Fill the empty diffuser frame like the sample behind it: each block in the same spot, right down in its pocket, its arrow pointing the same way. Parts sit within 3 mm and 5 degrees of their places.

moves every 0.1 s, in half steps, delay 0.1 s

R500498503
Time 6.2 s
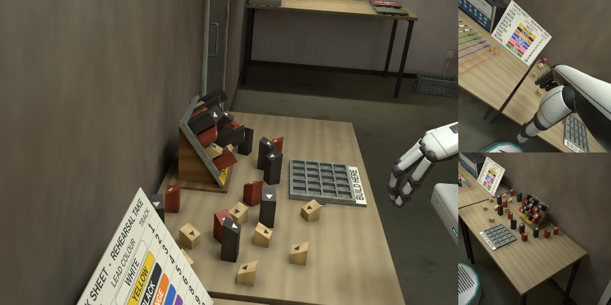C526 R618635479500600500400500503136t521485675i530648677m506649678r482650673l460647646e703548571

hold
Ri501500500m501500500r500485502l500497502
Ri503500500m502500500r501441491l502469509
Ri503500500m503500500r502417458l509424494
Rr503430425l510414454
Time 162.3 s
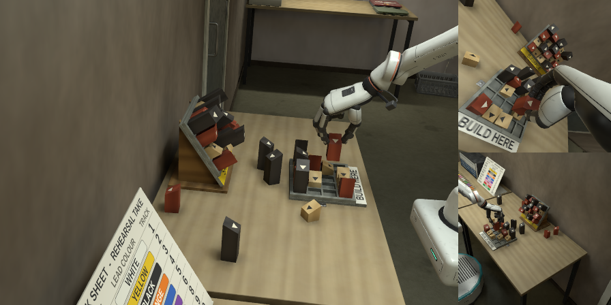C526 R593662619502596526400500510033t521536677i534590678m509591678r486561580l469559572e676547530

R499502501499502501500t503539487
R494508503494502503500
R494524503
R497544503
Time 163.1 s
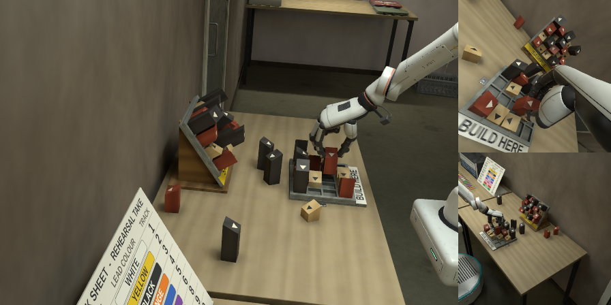C526 R592677620502597523401500511033t521536677i534590678m509591678r486561580l469559572e670547539

R501518499
R501510499
R500506500
R499506499
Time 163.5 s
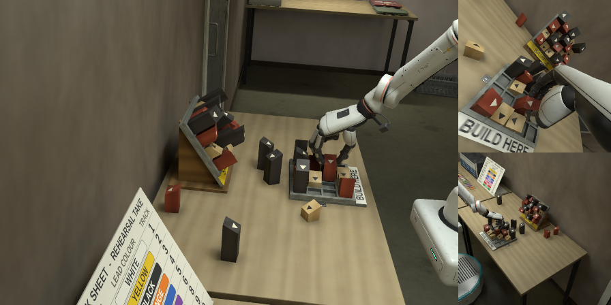C526 R592681620502597523401499511033t521536677i534590678m509591678r486561580l469559572e667548543

R499506499
R501506499
R500506500
R500506500
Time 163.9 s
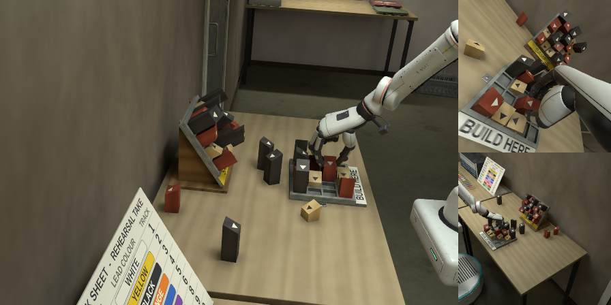C526 R592683620502597523401499511033t521536677i534590678m509591678r486561580l469559572e667548544

R500506500
R501508499
R500508500
R500510500
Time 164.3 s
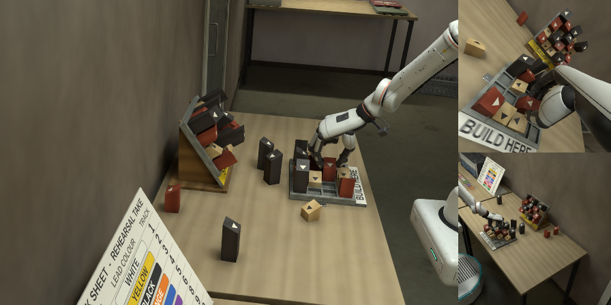C526 R592684620501597523401499511033t521536677i534590678m509591678r486561580l469559572e666548545

hold
R501508499
hold
hold
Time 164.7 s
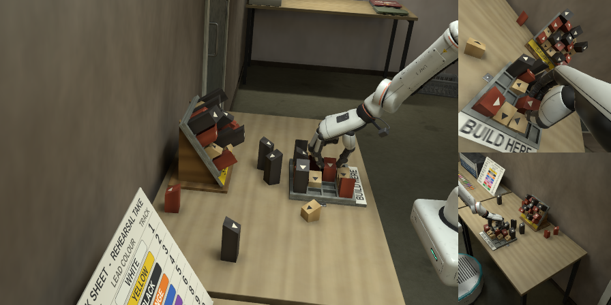C526 R592684619501597523401499511033t521536677i534590678m509591678r486561580l469559572e666548545

R500502500t503530492i498485496m500487495
R503502500t501510498i499495499m500495499
Rt500499500i500501500m500501500
R504502499t500499500
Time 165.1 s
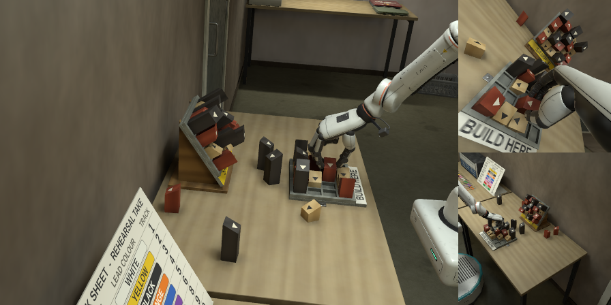C526 R592684619501597523401499511034t521535677i534590679m509591678r486561580l469559572e666548545

Rt500499500i500502500m500502500
R503494500t500498500i500502500m500502500
R501474499t500496500i500507500m500506500r500499502l500499502
R500452497i499508499m500506499r500498506
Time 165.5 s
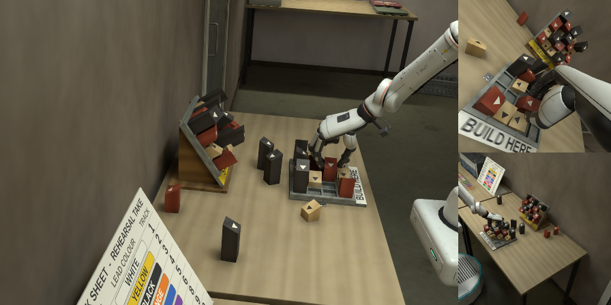C526 R592684620501597523401499511040t521532677i534594679m509594678r486561580l469559572e666548545

R489430488499504499500t501500500i500505500m500504500r500498505l501497507
R478420479497510500500t501503500i500502500r500498509l501498504
R466434469496514501500l501497505
R462460462494516500500i500499500r500499507l501498504
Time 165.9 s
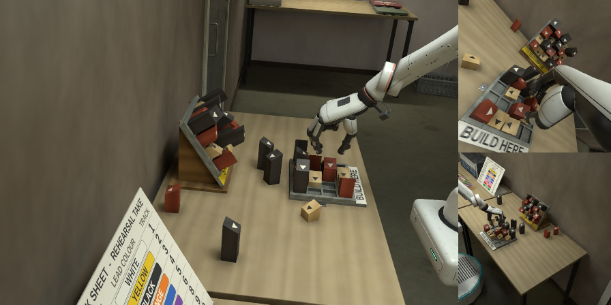C526 R589669616502598522401498515047t521532677i534600678m509599678r486558589l469556578e673547535

R456474459494518500500r500500503
R456478462493520501500r500500502l501500502
R455484463491518503500l500501502
R456488464493518504500
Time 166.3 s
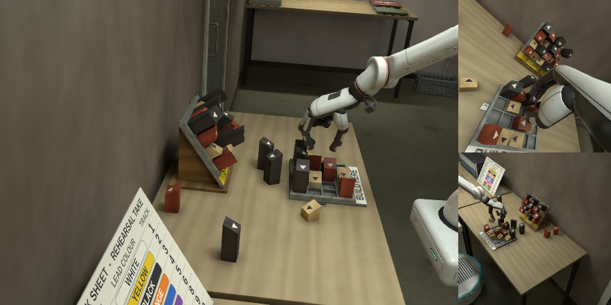C526 R580663607505598517404500529045t521533677i534599678m509599678r486557593l470554582e677547531

R456492464494518503500l500501502
R453492464494518503500
R452494466494518503500
R452496466494520505500
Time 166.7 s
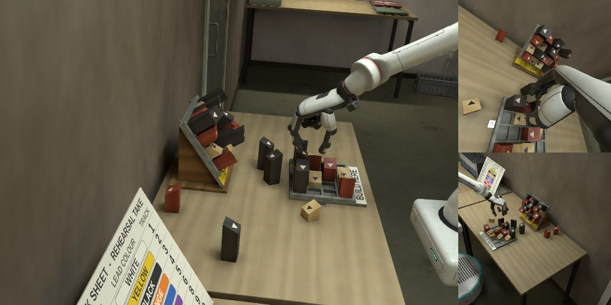C526 R570662599505599512409500541045t521533677i534599678m509599678r486557593l470556584e676547533

R450496464494520505500
R445498464494522505500
R438498462494524505500
R434502461493526507500
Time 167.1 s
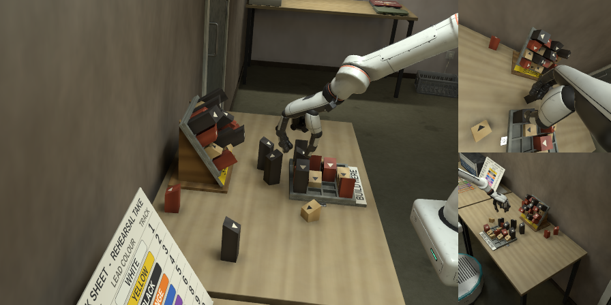C526 R558661591504600507417499555045t521533677i534599678m509599678r486557593l470556585e671547536

R420504457491530508500
R410506456491534508500
R403508457491536508500
R401510461493534510500
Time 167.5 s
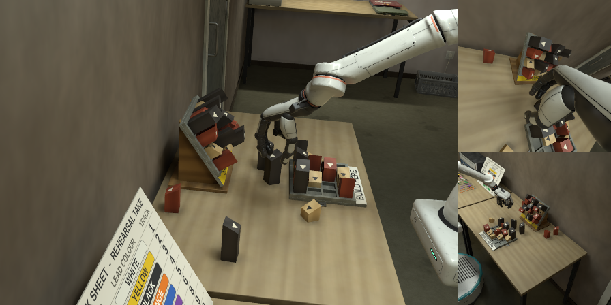C526 R543662582501600501430500571045t521533677i534599678m509599678r486557593l470556585e658549539

R399512465492534512500
R401514469494536514500
R400514475495534513500
R396516476497534511500
